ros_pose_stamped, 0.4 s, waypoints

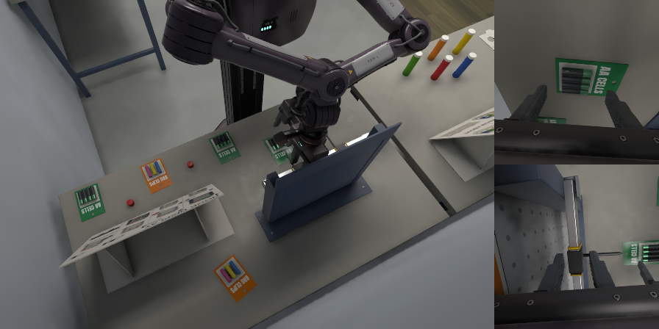R 493 -118 1042, 11 -18 -98, -99 0 -11, 35. L 292 -34 861, 0 -34 -94, 100 1 0, 82. Base. Camera 770 -410 1828, -39 19 -90, 44 90 0
right_pose: {position: {x: 0.4926, y: -0.1180, z: 1.0418}, orientation: {x: 0.699, y: -0.708, z: 0.101, w: 0.024}}
right_gripper: {position: 0.0348}
left_pose: {position: {x: 0.2925, y: -0.0340, z: 0.8612}, orientation: {x: 0.694, y: 0.699, z: -0.121, w: 0.124}}
left_gripper: {position: 0.0820}
base: {forward: 0.0000, left: 0.0000, turn_left: 0.000}

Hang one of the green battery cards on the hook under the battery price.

right_pose: {position: {x: 0.4926, y: -0.1182, z: 1.0418}, orientation: {x: 0.699, y: -0.708, z: 0.101, w: 0.024}}
left_pose: {position: {x: 0.2918, y: -0.0474, z: 0.8271}, orientation: {x: 0.694, y: 0.699, z: -0.121, w: 0.123}}
left_gripper: {position: 0.0790}
base: {forward: -0.0001, left: 0.0001, turn_left: 0.000}
